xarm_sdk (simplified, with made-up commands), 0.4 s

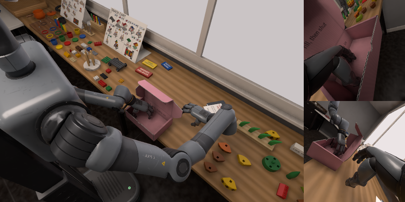R 560 -191 922, -4 45 -89, -7 89 45, 67, tips 16 5 124, 27 88 125, 6 89 124, -16 89 121. L 417 29 819, 0 0 -100, -77 64 0, 68, tips 17 -5 124, 27 -89 125, 6 -90 124, -17 -93 121. Base. Camera 95 -462 1710, 39 48 -79, 78 -63 0
right.set_servo_cartesian([560.2, -191.5, 922.3, 153.4, -0.1, -175.4])
right.set_gripper_position(591)
right.move_thumb(16.5, 5.1, 124.0)
right.move_index(27.3, 87.9, 124.5)
right.move_middle(5.6, 88.7, 124.4)
right.move_ring(-16.3, 88.5, 120.9)
left.set_servo_cartesian([416.7, 29.3, 818.6, -179.8, 0.1, -129.8])
left.set_gripper_position(602)
left.move_thumb(16.5, -4.9, 123.8)
left.move_index(27.4, -88.7, 125.1)
left.move_middle(5.6, -90.0, 124.2)
left.move_ring(-16.7, -93.2, 121.1)
base.move(0.0, 0.0, 0.0)

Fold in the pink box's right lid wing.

right.set_servo_cartesian([516.7, -192.0, 919.0, 149.5, -0.3, -177.7])
right.set_gripper_position(590)
right.move_thumb(16.6, 5.2, 124.0)
right.move_index(27.2, 87.4, 124.6)
right.move_ring(-16.7, 89.0, 120.9)
left.set_servo_cartesian([415.7, 31.4, 810.5, -179.9, 0.2, -129.8])
left.set_gripper_position(628)
left.move_thumb(16.5, -3.0, 123.8)
left.move_index(27.4, -90.2, 125.3)
left.move_middle(5.6, -91.7, 124.3)
left.move_ring(-16.3, -93.4, 121.1)
base.move(-0.1, 0.0, 0.0)
